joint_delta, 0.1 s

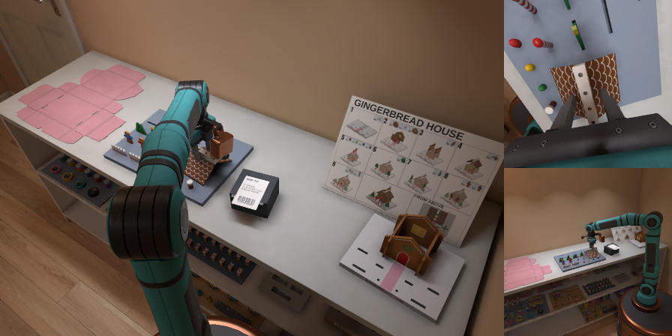R joints -15 0 109 0 72 130, 619 149 82, 0 0 -100, 91 -42 0, 45. Camera -227 -277 959, 66 21 -72, 25 -97 -5

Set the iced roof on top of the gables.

R500500500500500500461
